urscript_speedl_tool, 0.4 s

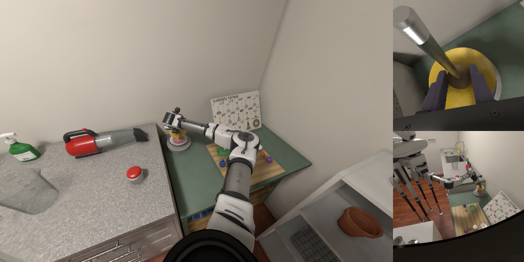R -126 543 667, 0 76 64, 100 -1 0, 33. Base. Head 14 40. Camera 690, 0 65 76, 100 0 0

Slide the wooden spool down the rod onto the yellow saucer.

speedl(in_tool([-0.005, 0.000, 0.005, 0.00, 0.00, 0.00]), a=5)
rq_move(144)
set_base([0.000, 0.000, 0.000])
set_head([0.00, 0.00])
